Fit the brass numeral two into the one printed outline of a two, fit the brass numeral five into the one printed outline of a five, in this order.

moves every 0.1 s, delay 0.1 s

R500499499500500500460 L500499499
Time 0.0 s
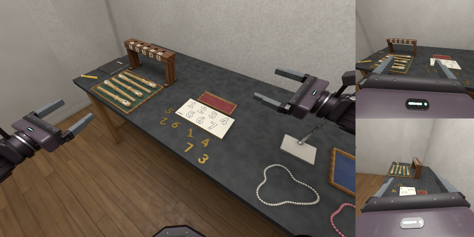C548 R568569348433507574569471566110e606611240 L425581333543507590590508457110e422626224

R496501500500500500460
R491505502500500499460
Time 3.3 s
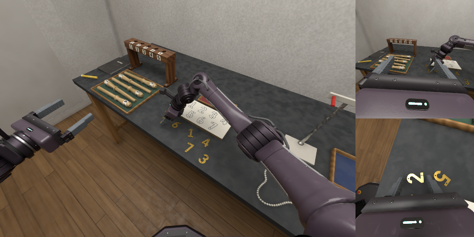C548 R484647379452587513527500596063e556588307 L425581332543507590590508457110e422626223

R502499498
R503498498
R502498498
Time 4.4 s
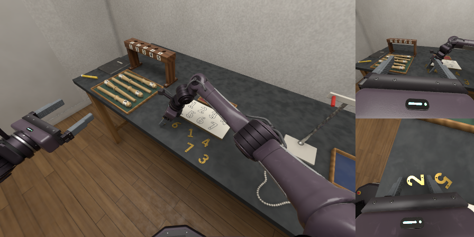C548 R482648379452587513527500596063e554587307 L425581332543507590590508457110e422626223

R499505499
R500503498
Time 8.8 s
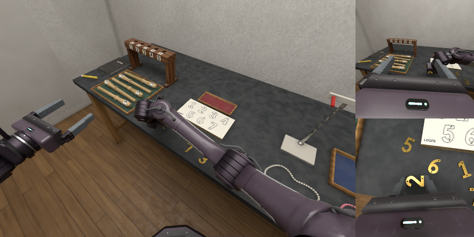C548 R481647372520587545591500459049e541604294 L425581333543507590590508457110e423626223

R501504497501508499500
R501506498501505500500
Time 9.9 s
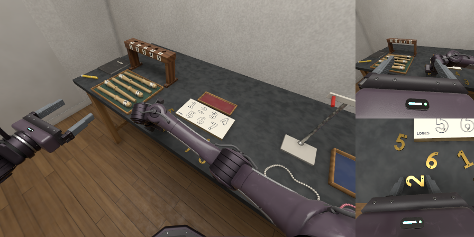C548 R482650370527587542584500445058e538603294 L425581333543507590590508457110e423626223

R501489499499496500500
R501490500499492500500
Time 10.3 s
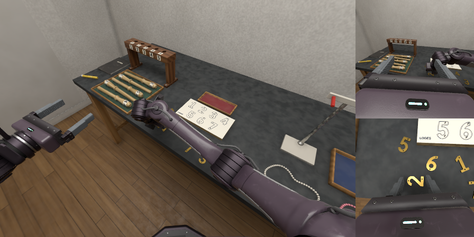C548 R481646371524587543588500452058e539603294 L425581333543507590590508457110e423626223

R500496500497484500500
R500496500497483500500
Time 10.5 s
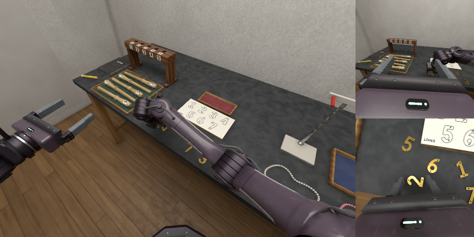C548 R481645371519588543593498463058e540604293 L425581333543507590590508457110e423626223

R500497499497483499500
R500498499497483499500
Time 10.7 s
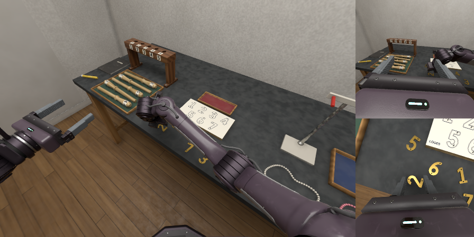C548 R481645371514589543597497476042e541605293 L425581333543507590590508457110e423626223

R500498500497483500500
R500498500497484500500
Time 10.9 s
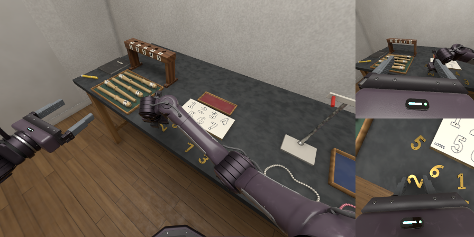C548 R481644371509590543599495489042e542605293 L425581333543507590590508457110e423626223

R500499499497484500500
R500499499497483500500e499501499
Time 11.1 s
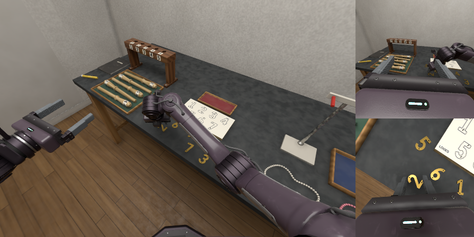C548 R480644371504591541600495502042e542605293 L425581333543507590590508457110e422626223

R500499499497483499500
R500499498497483499500
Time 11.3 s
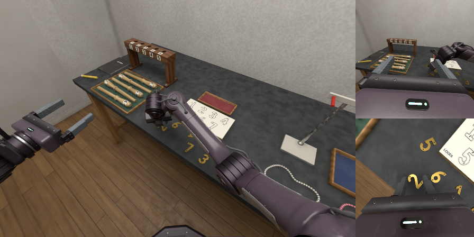C548 R480644371499592539599495515042e542606292 L425581333543507590590508457110e422626223

R500499499497483500500
R500500499497484500500
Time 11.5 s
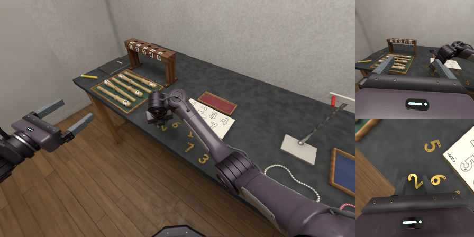C548 R480644371494593537596495528042e542606293 L425581333543507590590508457110e422626223

R500500498497484499500
R500500498497483499500
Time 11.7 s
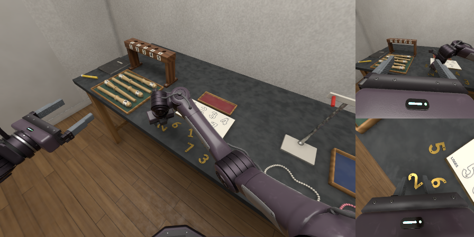C548 R480644371490594534592495540042e542605293 L425581333543507590590508457110e422626223

R500499498496483500500
R501500498496483500500
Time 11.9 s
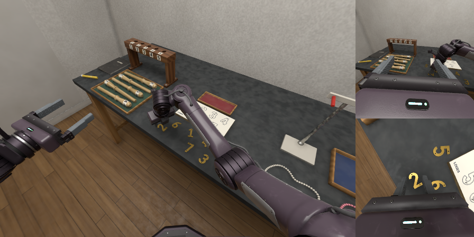C548 R480645371487595530585496552042e541603295 L425581333543507590590508457110e422626223

R501500498497483499500
R501501498497484499500
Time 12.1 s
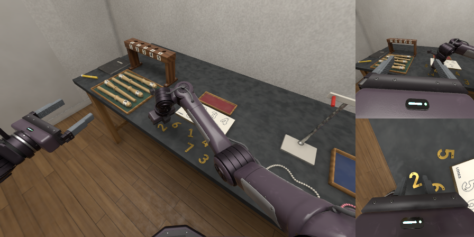C548 R480645370483595525578497563042e541601296 L425581333543507590590508457110e422626223

R501501498497486500500
R501501498498488500500
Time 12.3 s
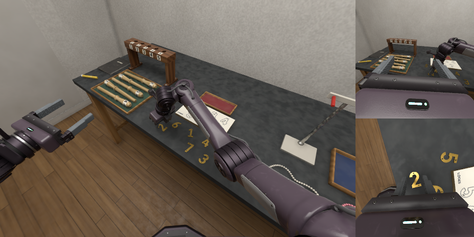C548 R479645370482596522571498570042e541599298 L425581332543507590590508457110e422626223

R501501498498490500500
R501501498499492500500
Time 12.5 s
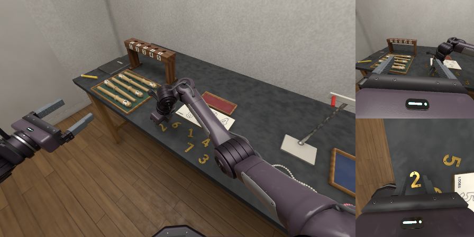C548 R479646370479596517563499578042e541597299 L425581332543507590590508457110e422626223

R501501498499495500500
R502500499499497500500
